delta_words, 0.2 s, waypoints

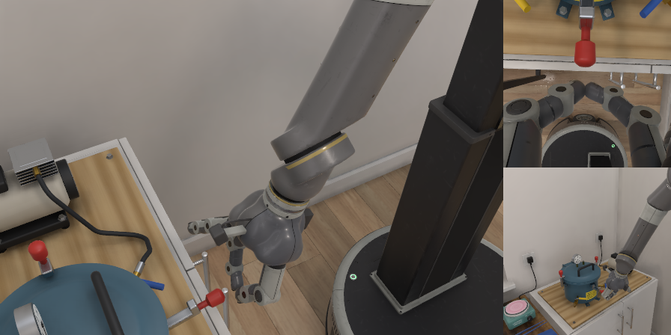R -14 735 436, -33 93 -15, -45 -1 89, 0, tips 0 -14 174, 30 119 162, 0 6 175, -30 119 162. Camera 1622, 0 73 68, 100 0 0

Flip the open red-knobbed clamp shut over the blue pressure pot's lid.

R left 18 down 11 near 11 tipaway 0 open 6t500498502i500506495m500507503r500506495
